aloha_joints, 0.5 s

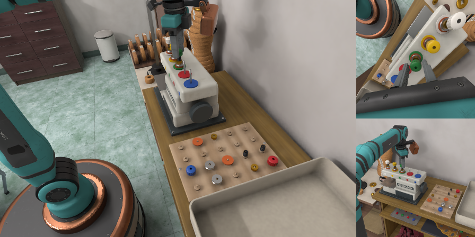R joints 5 -5 99 0 86 46, 606 -47 228, 0 0 -100, 77 63 0, 34. Camera 300 -634 530, 32 67 -67, 87 -49 -8
[0.085, -0.085, 1.724, 0.000, 1.501, 0.801, 0.31]

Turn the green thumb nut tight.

[0.084, -0.085, 1.723, -0.004, 1.502, -0.466, 0.31]
